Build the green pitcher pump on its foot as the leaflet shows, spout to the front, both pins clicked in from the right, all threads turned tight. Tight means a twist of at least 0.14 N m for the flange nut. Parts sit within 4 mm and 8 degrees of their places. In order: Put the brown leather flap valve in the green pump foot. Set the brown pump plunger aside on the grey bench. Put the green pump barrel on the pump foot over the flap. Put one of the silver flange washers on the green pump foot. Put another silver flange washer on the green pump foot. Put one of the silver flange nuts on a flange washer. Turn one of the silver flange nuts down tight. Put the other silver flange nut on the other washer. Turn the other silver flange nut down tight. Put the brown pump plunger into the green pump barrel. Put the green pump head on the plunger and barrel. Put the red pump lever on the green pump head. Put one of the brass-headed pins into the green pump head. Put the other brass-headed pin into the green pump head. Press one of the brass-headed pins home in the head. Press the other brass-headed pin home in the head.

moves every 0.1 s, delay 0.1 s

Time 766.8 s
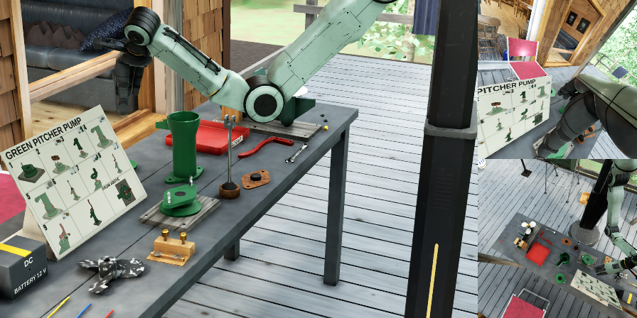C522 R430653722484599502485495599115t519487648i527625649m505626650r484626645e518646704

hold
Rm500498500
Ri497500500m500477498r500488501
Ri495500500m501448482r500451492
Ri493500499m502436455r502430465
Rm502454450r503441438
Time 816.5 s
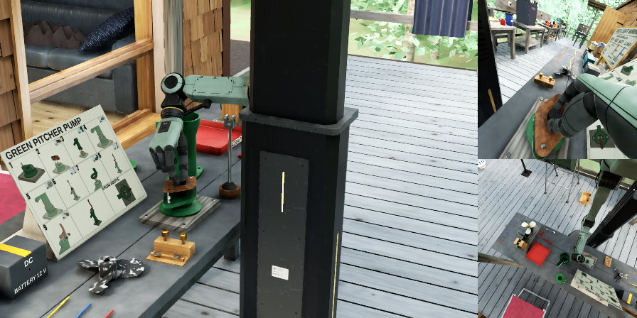C522 R463715740524596483457495410013t520534649i521578650m508554576r486551567e539648753

R499499499504501498500
R499501499504500498500
R499502498504500497500
R499502498504500498500t503520494i503482495
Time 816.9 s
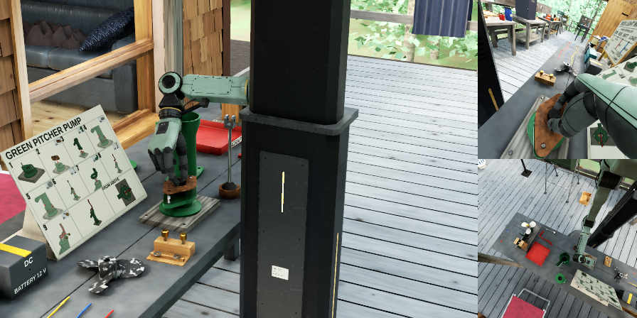C522 R463715740527595488456501410013t519533649i521578650m508554576r486551567e538648752

R499502499503500499500t503521494i503482495
R500502500502500499500t500506498
Ri501491497
hold
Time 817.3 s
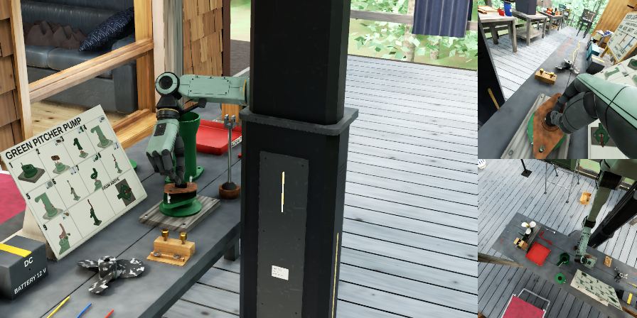C522 R463716739529595492456506410000t522551644i523566647m508554576r486551567e537648752

Rt500503499
hold
R500500500500500500500
Ri501492497
Rt500503499
hold
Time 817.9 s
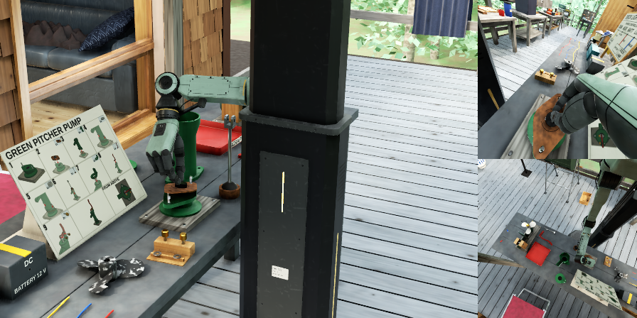C522 R462716739529595491456505410000t521551644i522566647m508554576r486551567e537648751

hold
Rt499497501i500498499m500501497r500501498
Rt498490503i499505502r500501497
Rt499488503i499508502m500499500r500500501
Rt499494501i499504501m500498505r500498504
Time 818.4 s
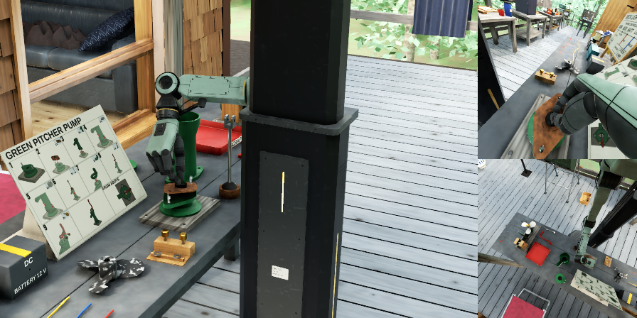C522 R463716739529595492456506410000t520545646i522568648m508555573r486552565e537648751

Rt501506499i501494499r500498505
R500500500i501492499m500500504
Rt500504500i500496499m500500502r500500502
Rt499499501i500499500m500500503r500500502
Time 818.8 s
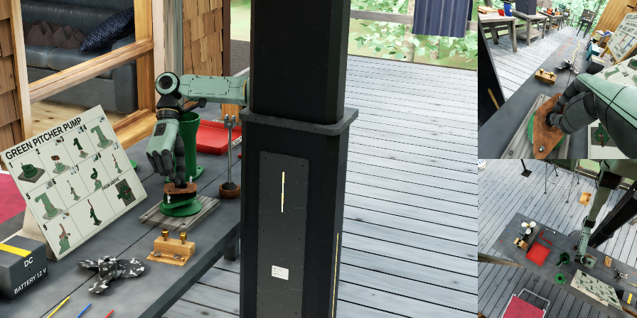C522 R462716739529595492456506410000t521547646i522568649m509553579r486550571e537648752

Rt499500500i500497499
Rt500502500
Rt501503499i501495498
Rt501503499i501494498
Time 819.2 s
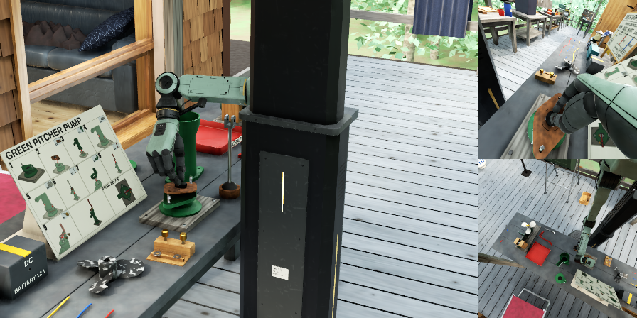C522 R463716739529595492456505410000t520548647i522568649m509553581r486550572e537648752

Rt500503499i501494498m500500499
Rt500504499i501493498r500500499
Rt500504499i501493498
Rt500505499i501492498m500500499
Rt500497501i500499500m500500497r500501497
Rt499494502i499502501m500501497
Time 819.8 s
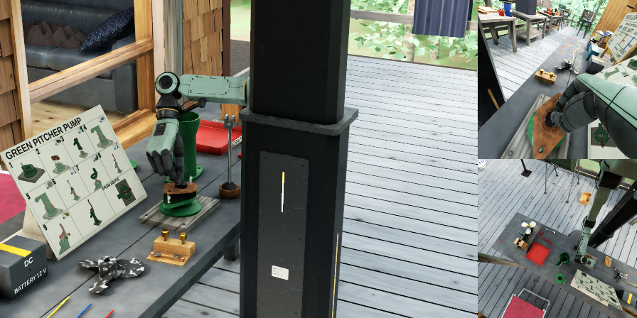C522 R462716739529595491456505410000t520550646i522566649m509553580r486550571e537648751

Rm499500500r501500500
Rt500501500i500497499m500500503r500499503
Rt502511497i502489497m500499502
Rt502516494i503485494m500500499r499500500
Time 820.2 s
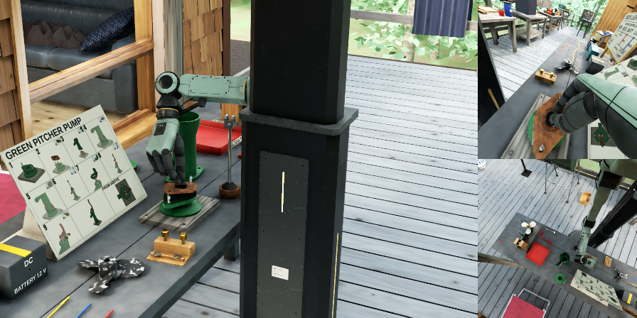C522 R463715739529595491456505410000t519546648i522567649m508553579r487550570e537648752

Rt501512495m500501497r500501497
Rt500502499i501494498m500500497
Rt499494502i499502501m500500497r500501497
Rt499494503i498506502m500499512r500497511
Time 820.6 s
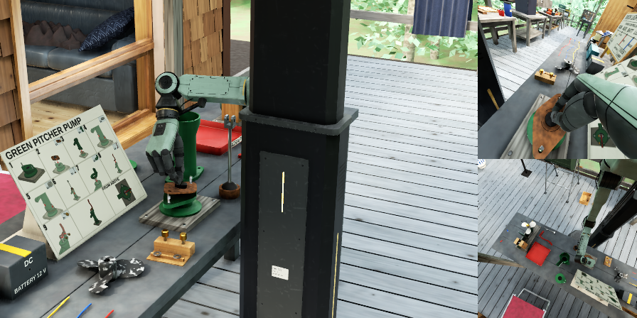C522 R462716739529595491456505410000t520551646i523565649m508554578r486551569e537648752

Rt499497502
Rt500501501i499505501
R500499500t500496500
R500491500500499500500t500492500i499509501
